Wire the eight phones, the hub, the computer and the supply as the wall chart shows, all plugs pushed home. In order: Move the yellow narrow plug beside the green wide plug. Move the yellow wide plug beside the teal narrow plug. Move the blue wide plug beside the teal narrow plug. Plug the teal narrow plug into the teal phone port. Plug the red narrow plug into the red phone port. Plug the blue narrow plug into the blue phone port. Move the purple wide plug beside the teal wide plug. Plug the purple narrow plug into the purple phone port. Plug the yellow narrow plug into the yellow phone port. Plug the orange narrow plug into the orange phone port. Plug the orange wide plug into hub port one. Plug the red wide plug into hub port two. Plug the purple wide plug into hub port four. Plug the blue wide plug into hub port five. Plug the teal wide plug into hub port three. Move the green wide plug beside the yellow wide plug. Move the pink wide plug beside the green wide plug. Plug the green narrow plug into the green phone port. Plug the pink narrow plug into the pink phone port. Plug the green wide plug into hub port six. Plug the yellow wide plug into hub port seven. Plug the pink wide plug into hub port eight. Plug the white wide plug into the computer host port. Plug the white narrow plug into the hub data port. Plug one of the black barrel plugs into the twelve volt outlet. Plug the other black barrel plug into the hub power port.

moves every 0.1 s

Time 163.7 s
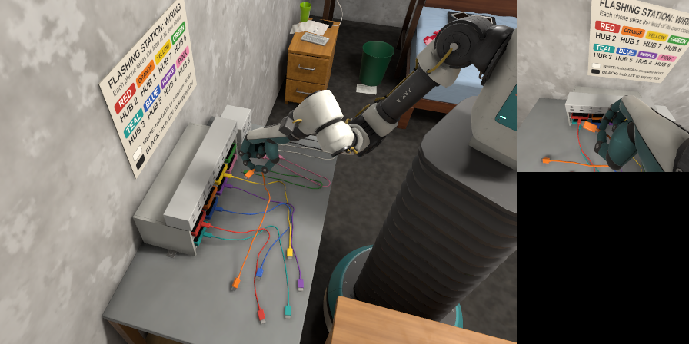C550 R494672394474590464419500558000t517535607i520549608m507545562r490544555l478542550e570684437

hold
hold
hold
hold
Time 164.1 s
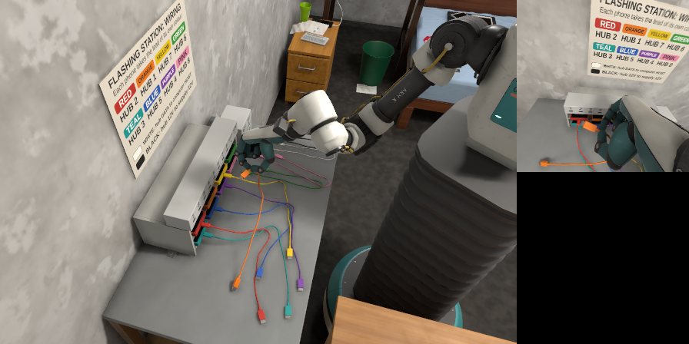C550 R492673394474590464419500558000t517535607i520549608m507545562r490544555l478542550e570684437

hold
hold
hold
R500499500
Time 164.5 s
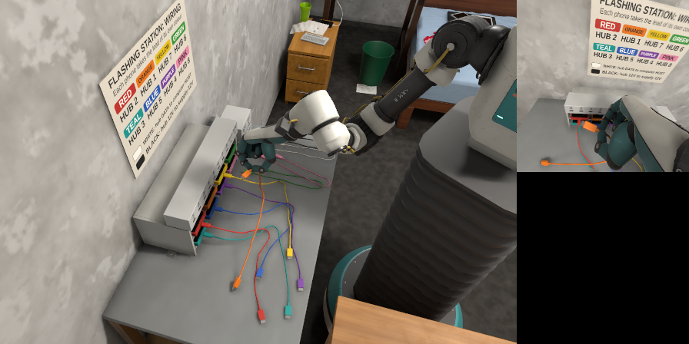C550 R493673394474590464419500558000t517535607i520549608m507545562r490544555l478542550e570684437

hold
R501500499500501500500
R501506500501505500500
R501512501501510500500
